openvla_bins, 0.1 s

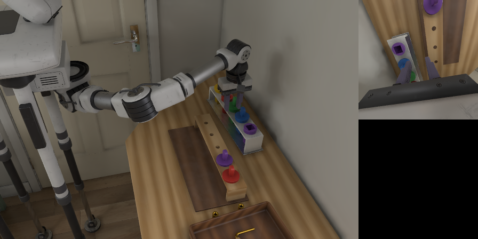R 196 -49 1224, 2 77 64, -96 19 -21, 36. Camera 943, -1 -77 -64

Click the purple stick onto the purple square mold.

124 140 116 127 129 128 83
